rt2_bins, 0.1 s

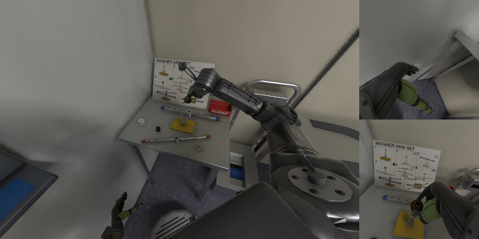R 544 -287 1054, 37 30 -88, 62 -79 -1, 14, tips 15 27 124, 16 68 124, 6 44 66, -10 41 58, -22 41 53. L 321 131 685, 51 -76 -41, -75 -62 23, 96, tips 15 12 123, 21 -106 124, 4 -106 125, -13 -107 122, -28 -104 102. Base. Head -24 45. Camera 95 -34 1415, 64 -29 -71, -41 -91 0

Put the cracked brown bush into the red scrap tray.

0 131 111 126 128 128 127 255 128 128 128 128 128 128 128 128 128 128 128 128 128 128 128 128 128 128 128 128 128 0 128 128 128 128 128 128 128 128 128 128 128 128 128 128 128 128 128 128 128 128
